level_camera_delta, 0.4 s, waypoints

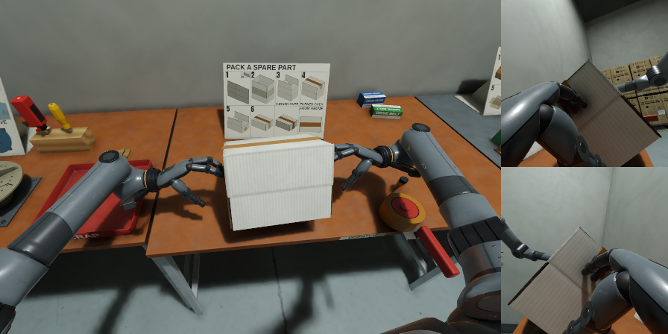R 243 479 441, -77 53 -36, -63 -72 28, 87, tips 16 -6 124, 28 96 125, 6 98 125, -17 101 121. L -108 479 389, 83 53 -15, -54 72 -43, 88, tips 17 6 123, 28 -97 125, 6 -100 124, -17 -100 121. Base. Head -14 46. Camera 1442, 0 72 70, 100 0 0

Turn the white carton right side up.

R489494490467506506509t500500500i502515496m500507500r500499500 L514492492468494486508t500500500i502485496m500495500r500500500 B500500500
